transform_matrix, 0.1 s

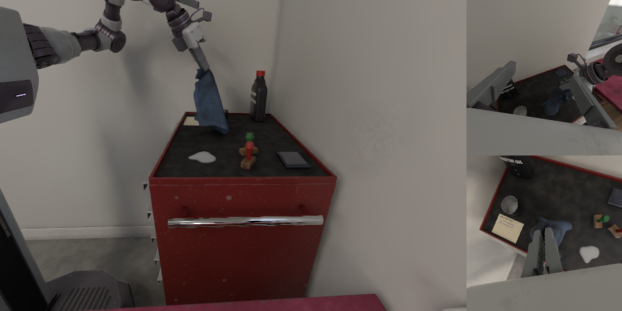R 596 210 1190, 46 33 -82, 59 -81 0, 6. L 525 327 1385, 86 -42 -29, -49 -83 -26, 104. Camera 621 -544 1227, 9 91 -41, 100 -8 4
right matrix: 0.665 0.586 0.463 0.596 0.482 -0.810 0.334 0.210 0.571 0.001 -0.821 1.190; gripper: 0.006
left matrix: 0.134 -0.494 0.859 0.525 -0.366 -0.830 -0.421 0.327 0.921 -0.258 -0.292 1.385; gripper: 0.104

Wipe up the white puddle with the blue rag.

right matrix: 0.684 0.572 0.453 0.592 0.474 -0.820 0.320 0.199 0.555 -0.005 -0.832 1.170; gripper: 0.005
left matrix: 0.133 -0.494 0.859 0.525 -0.366 -0.830 -0.421 0.327 0.921 -0.259 -0.291 1.385
